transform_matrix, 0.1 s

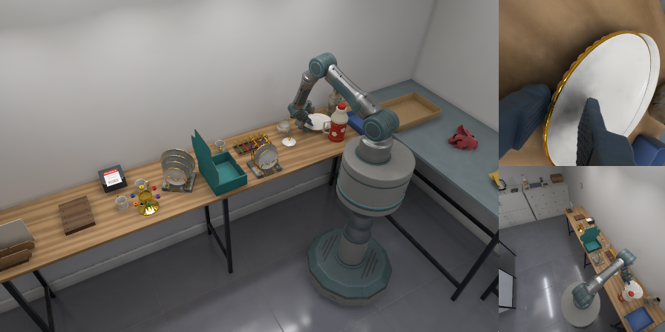R 492 -341 835, -17 -62 -76, -20 -74 65, 30. Base. Camera -159 1522 2283, 37 -63 -68, -87 -50 -1
matrix: 0.966 -0.196 -0.170 0.492 -0.260 -0.737 -0.624 -0.341 -0.003 0.646 -0.763 0.835; gripper: 0.030
base: 0.000 0.000 0.000

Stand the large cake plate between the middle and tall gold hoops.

matrix: 0.966 -0.197 -0.168 0.492 -0.259 -0.738 -0.624 -0.344 -0.001 0.646 -0.763 0.832
